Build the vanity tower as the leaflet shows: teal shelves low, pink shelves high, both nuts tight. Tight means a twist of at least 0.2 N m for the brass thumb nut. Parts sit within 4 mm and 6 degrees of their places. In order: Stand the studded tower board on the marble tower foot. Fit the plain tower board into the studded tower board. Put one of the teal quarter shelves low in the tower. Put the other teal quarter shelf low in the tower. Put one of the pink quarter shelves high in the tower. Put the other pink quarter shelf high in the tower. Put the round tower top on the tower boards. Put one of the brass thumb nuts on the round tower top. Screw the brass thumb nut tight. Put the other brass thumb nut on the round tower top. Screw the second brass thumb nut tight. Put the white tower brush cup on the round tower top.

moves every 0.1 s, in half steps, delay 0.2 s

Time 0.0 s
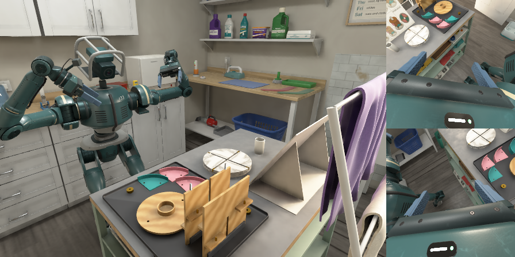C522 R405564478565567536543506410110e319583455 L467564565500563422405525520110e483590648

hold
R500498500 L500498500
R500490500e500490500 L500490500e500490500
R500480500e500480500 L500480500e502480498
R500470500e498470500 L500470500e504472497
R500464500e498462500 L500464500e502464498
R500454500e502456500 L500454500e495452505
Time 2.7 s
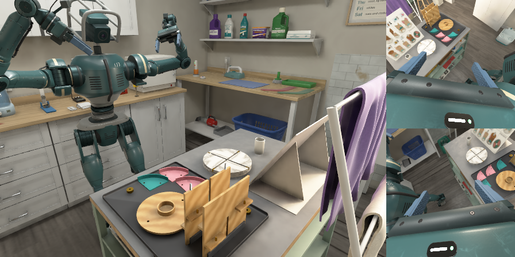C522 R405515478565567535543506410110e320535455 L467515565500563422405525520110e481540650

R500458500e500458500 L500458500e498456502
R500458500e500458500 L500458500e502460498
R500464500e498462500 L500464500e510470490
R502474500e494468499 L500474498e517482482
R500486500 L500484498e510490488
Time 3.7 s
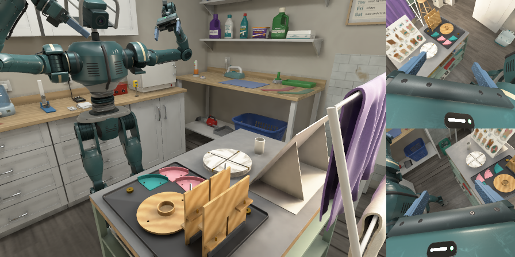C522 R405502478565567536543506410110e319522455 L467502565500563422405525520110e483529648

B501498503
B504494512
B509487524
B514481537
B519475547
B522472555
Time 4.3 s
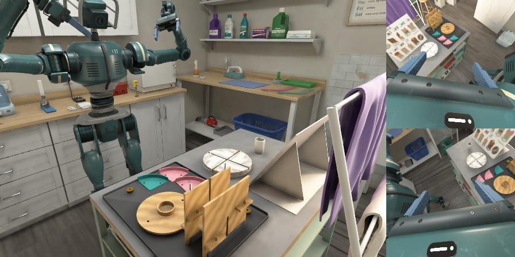C522 R408502476564567538547506412110e325521447 L466502566504563422404525516110e477529650

B524468562
B526467566
B527466567
B526467566
B524468562
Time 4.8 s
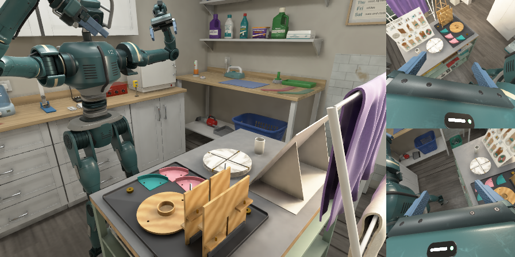C522 R425502467554567551565506424110e352521420 L462502567520563425403525495110e454529652

B522471557
B519475549
B515480540
B511485528
B506492516
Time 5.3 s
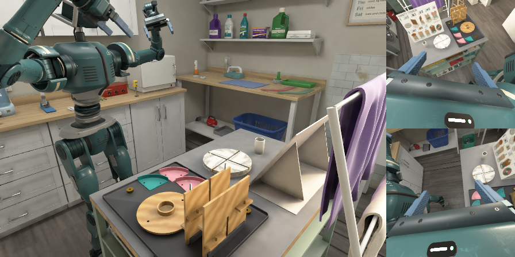C522 R443502462542567561580506440110e379521402 L459502567535563431406525475110e434529649

hold
B500500501
B500499502
B502497505
B503496507
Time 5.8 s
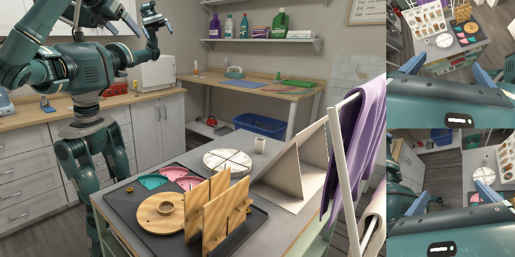C522 R447502462539567563582506443110e383521400 L458502568538563432408525471110e431529649

B503495508
R500500500 B503495509
B504494510
B505494512
B505493513
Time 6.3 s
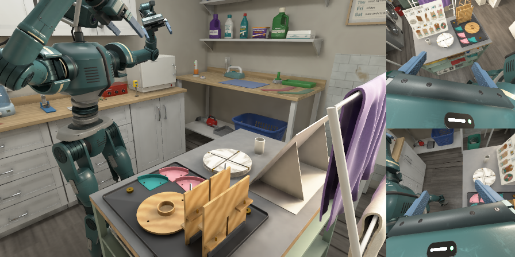C522 R449502462538567564583506445110e388521398 L457502568540563433408525468110e428529648

B505492514
B505492515
B506492516
B506492517
B506491517
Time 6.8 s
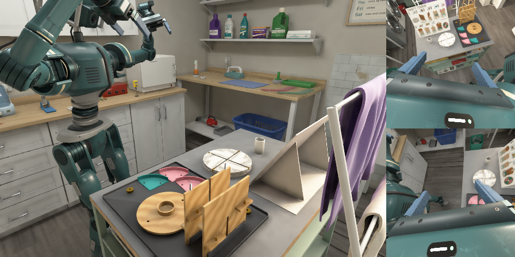C522 R453502461534567566586506450110e396522394 L456502568543563436410525464110e422529646

B506491517
B507491517
B507491517
B506491517
B506491516
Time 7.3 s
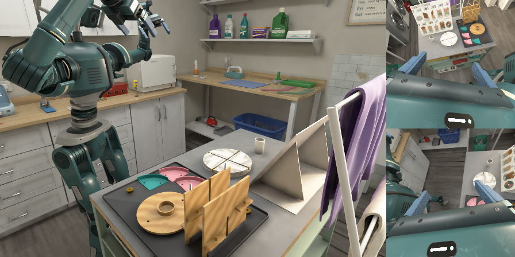C522 R459502461530567568589506455110e406521391 L455502568547563438413525458110e417529644

B506492516
B506492515
B505492514
B505493513
B504494513
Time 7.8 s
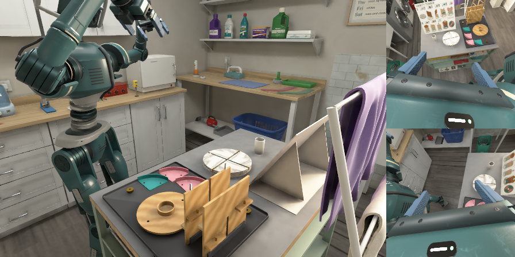C522 R464502462526567570592506460110e415521388 L454502568551563441415525453110e411529641

B504494511
B504495510
B503496508
B502497507
B502497505
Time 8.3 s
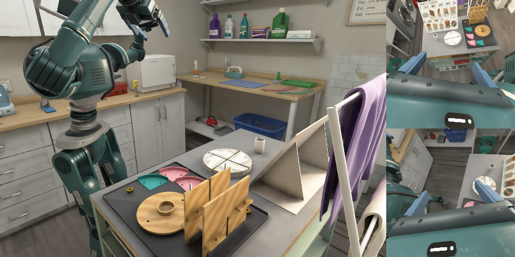C522 R468502462523567571593506464110e421521387 L453502568553563443417525450110e407529640

B502498503
hold
B500499501
hold
B500499502
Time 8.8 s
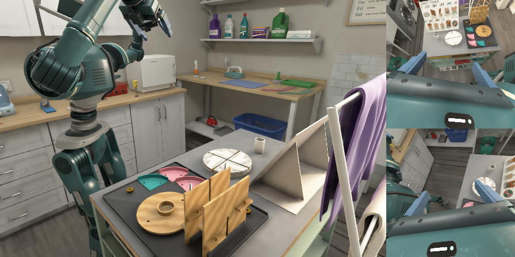C522 R469502462522567571594506465110e423522386 L453502567554563444418525449110e407529639

B501499503
B502498504
B502497505
B502497506
B502497507
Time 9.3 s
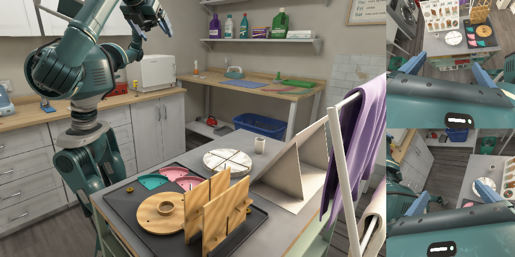C522 R470502462521567571594506466110e425521386 L453502568555563445418525448110e405529638

B503496507
B503496507
B503496508
B503496508
B503495509
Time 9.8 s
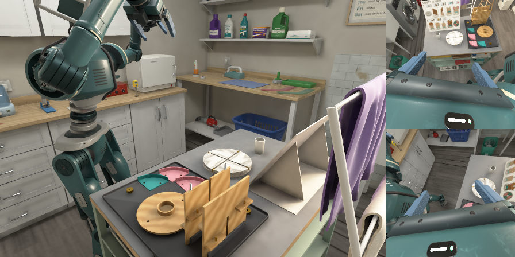C522 R472502463520567572595506469110e429521385 L453502567556563446420525446110e403529637

B503495509
B503495508
B503496508
B503496508
B503496507
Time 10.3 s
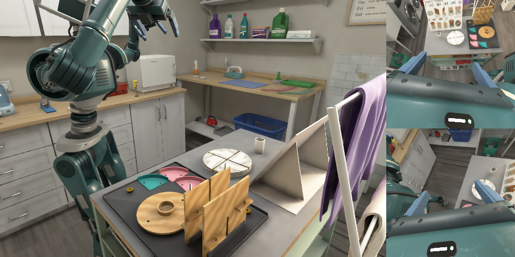C522 R474502463517567572596506472110e434521384 L452502567558563448422525443110e400529635

B502497506
B502497506
B502497506
B502497505
B501498503
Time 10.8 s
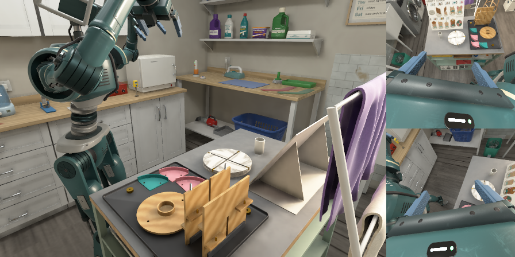C522 R477502464515567573596506474110e438521384 L451502567559563449423525441110e398529634

B501499502
hold
hold
hold
hold
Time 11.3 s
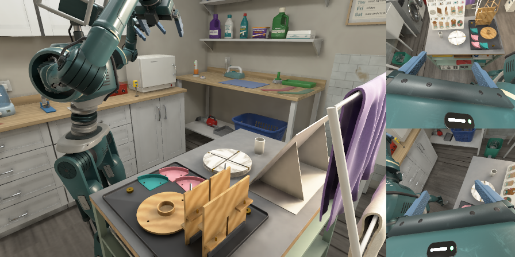C522 R477502464515567573597506475110e440521384 L451502567559563450424525441110e398529633

R502508491494502499460
R508520480485506499460
R513536463473510497460
R518550449462514495460
R523558440456516493460
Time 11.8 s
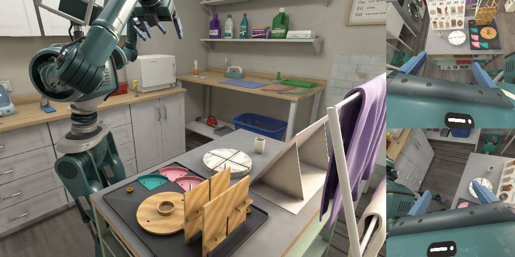C522 R479506460518574565596502471091e439521383 L451502567559563450424525441110e398529633

R524560436453518491460
R523560432453520491461
R523558432455520491500e479490486
R523556434455520489500e474488483
R523556434457520488500e472486483
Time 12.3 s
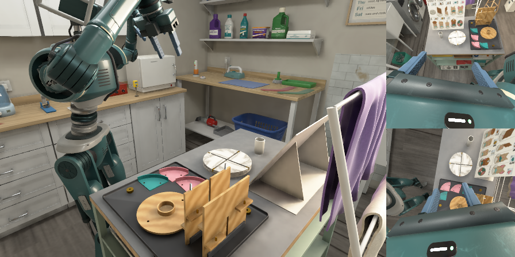C522 R485522443532591526589481459046e434519380 L451502567559563450424525441110e398529633

R524560430465520489500e467496480
R528564425474518491500
R531570422483516495500
R533576420491516498500
R532578418498516498500
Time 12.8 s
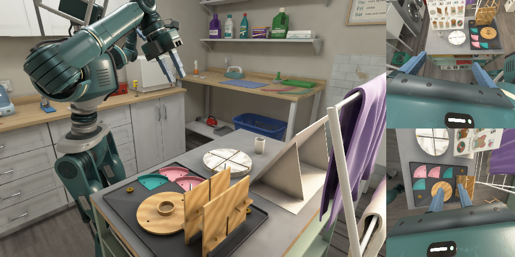C522 R492538424541591494580461454034e426521374 L451502567559563450424525441110e398529633

R532578418502514498500
R531580420510512500500
R531580424521510502500
R532578426531508504500
R532580428540508506500
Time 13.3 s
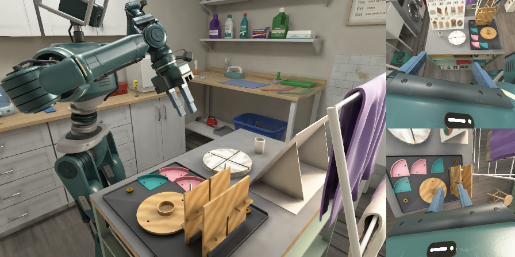C522 R500559403540592494573465442034e416530369 L451502567559563450424525441110e398529633

R531578430544506507500
R531576432542506508500
R530572445536506507500
R525566464528504507500
R519548484515502503500
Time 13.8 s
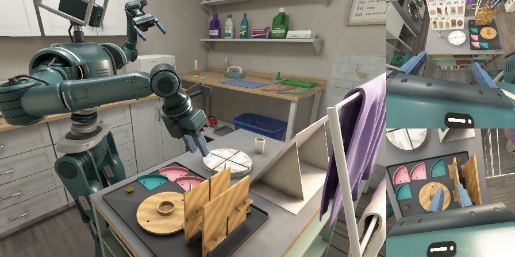C522 R508580385534591525571493430034e414536368 L451502567559563450424525441110e398529633

R512528498506500501500
R504512501
hold
hold
hold
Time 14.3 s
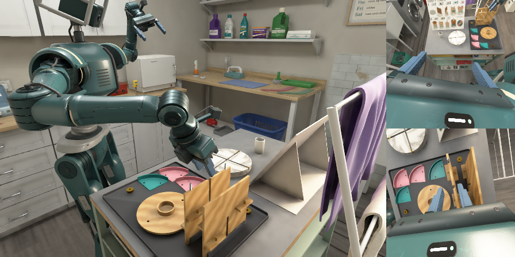C522 R511587383532589532571500429034e417538369 L451502567559563450424525441110e398529633

R502506500
R505514497
R510524498498500500500
R513532502
R513538505
R512538510
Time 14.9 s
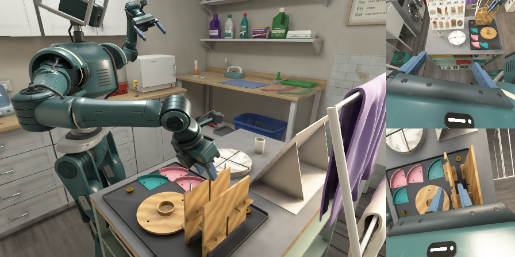C522 R512592383532589531571499429034e419540370 L451502567559563450424525441110e398529633

R512530510
R507520507
R503510504500498500500
hold
R500500500
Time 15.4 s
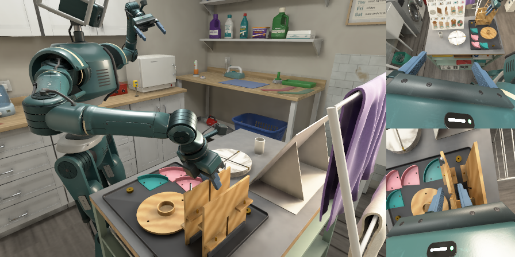C522 R515599385532589532571500429034e422542372 L451502567559563450424525441110e398529633

R500500500500500500466
hold
hold
hold
hold
hold
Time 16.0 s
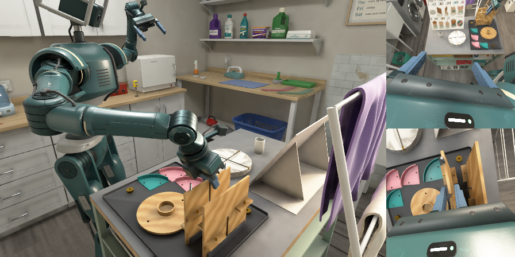C522 R515599385532589532571500430010e422542372 L451502567559563450424525441110e398529633

hold
hold
R502488500
R502476500
R500456500
R500444502498500498500
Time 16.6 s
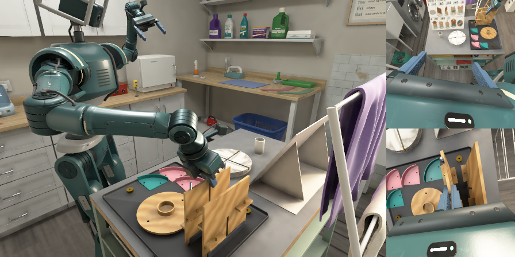C522 R515597385531589532571500430006e422542372 L451502567559563450424525441110e398529633

R505442515493502497500
R509452533487502495500
R518472560476504491500
R527488580467504488500
R530498596463504487500e541490520
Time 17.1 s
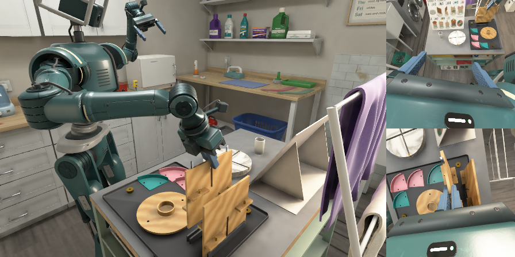C522 R517585391536591521569490429006e422538371 L451502567559563450424525441110e398529633

R533500599463506487500e551490528
R531502602471504488500
R531502604482502489500
R530502608493498493500
R529502612504496497500
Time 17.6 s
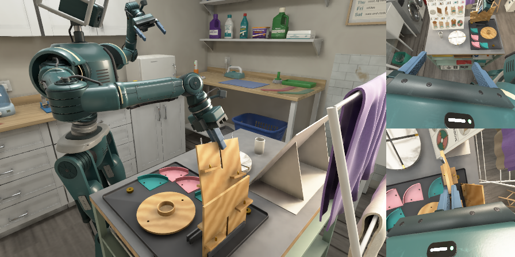C522 R525585417546589494564462433006e436537380 L451502567559563450424525441110e398528633

R527502613511494502500
R528502615515492505500
R526504615522490508500
R524504618529490512500
R524502616532490516500
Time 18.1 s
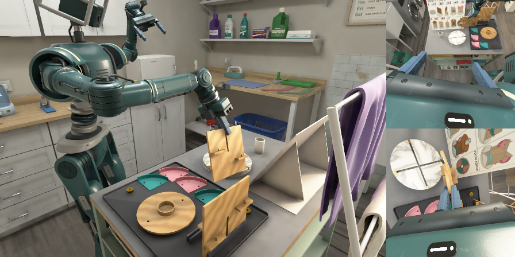C522 R533586447543590506569471434006e451539395 L451502567559563450424525440110e398528633

R523502614532490516500
R519510594525490513500
R514516571520492510500
R508516539
R503514516504498501500
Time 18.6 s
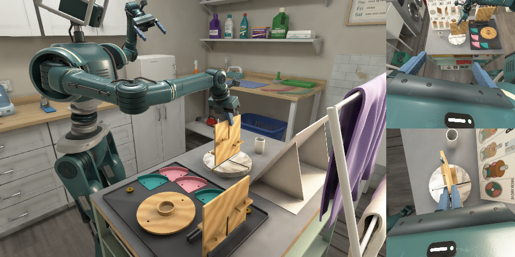C522 R538589473529590532577498436006e460543412 L451502567559563450424525440110e398529633

hold
R498502500
hold
hold
R500502498502502500500
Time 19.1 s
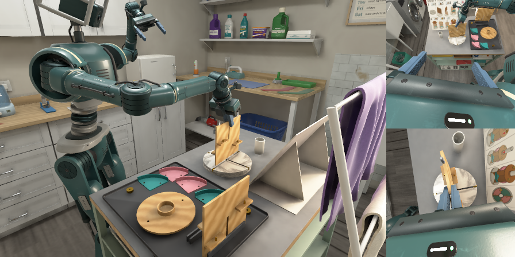C522 R538591476529589534577499437006e461545414 L451502567559563450424525441110e398529633

R499504496504502497500
R499508496505500497500
R498510498
R497510496502500500500
R497508496
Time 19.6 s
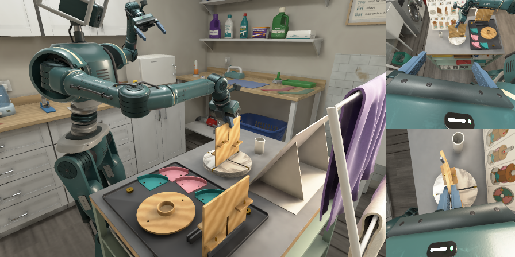C522 R538592475530588537577500436006e460547412 L451502567559563450424525441110e398529633

R497508496
R497508496
R500510500498500500500
R503512504495500503500
R503512505
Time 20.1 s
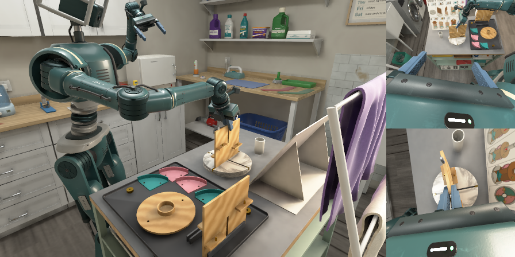C522 R538595474530588537577500436006e459548411 L451502567559563450424525441110e398529633

R505508503496500503500
R502506502
hold
hold
hold
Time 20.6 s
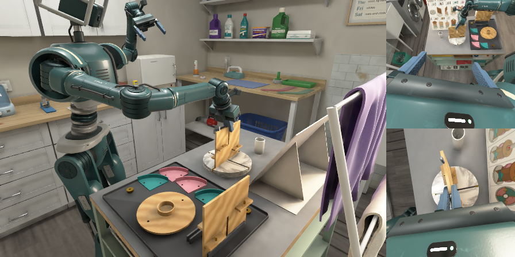C522 R538596475529589535577500436006e460548414 L451502567559563450424525441110e398529633

R500504500500500500514
R500504500500500500507
hold
hold
hold
hold
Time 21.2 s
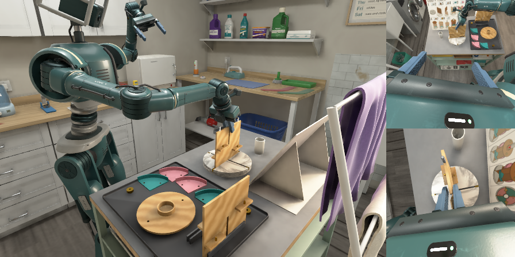C522 R538597475529589535577500436013e460548414 L451502567559563450424525441110e398529633

hold
hold
R497492496
R494480491
R489462484
